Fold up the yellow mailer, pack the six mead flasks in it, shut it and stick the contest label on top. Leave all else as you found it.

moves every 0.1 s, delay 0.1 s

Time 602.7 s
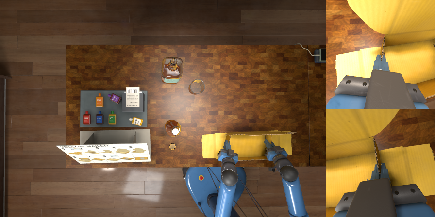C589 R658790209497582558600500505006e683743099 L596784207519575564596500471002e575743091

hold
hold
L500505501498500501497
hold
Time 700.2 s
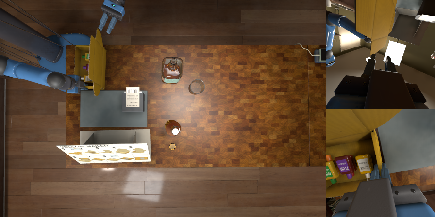C589 R392780284520598499497500400009e304738305 L431729345460500408592505460030e375725406

R497500503500503500500
R494500506500507500500
R490500511500512500500
R486500514500515500500
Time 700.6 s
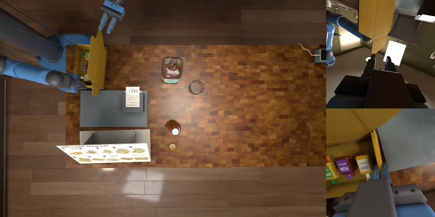C589 R390780286520598498489500401009e303738306 L432729345460500408592505460030e375725406

R485500515500516500500
R486500515500516500500
R489500512500513500500
R492500508500509500500
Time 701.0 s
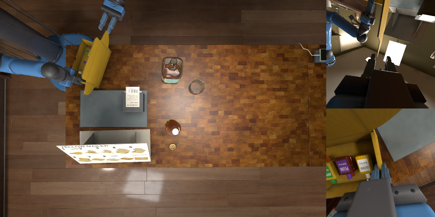C589 R383780293519598493466500406009e296741309 L431729345460500408592505460030e375725406

hold
hold
R500500500
hold
L499500498
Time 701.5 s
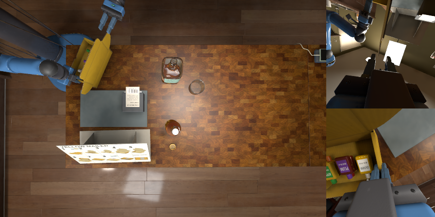C589 R382780294518598492461500408009e294741310 L431729345460500408592505460030e375725406

L493500487
L487500476500499500500
L484500471500499499500
L485499472499499499470
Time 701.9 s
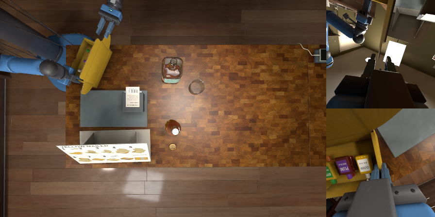C589 R382780294518598492461500408009e294741310 L428729337461500408592505461030e372727404

L491499483
hold
R500500500500501500500
hold
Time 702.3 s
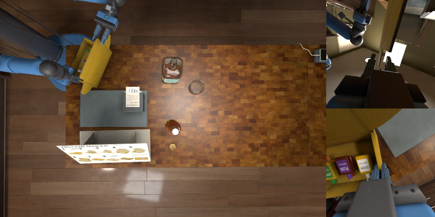C589 R382780294518598492461500408009e294741310 L424729331462500408592504462027e369729401

L500500500
hold
hold
L499500500499500497500
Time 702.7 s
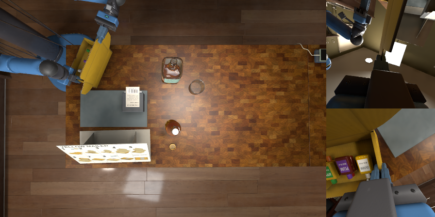C589 R382780294518598492461500408009e294741310 L425729331462500408592504462002e369729401

L495500502494500485500
L491501503488499471500
L490503504485499465500
L491505504485500464500
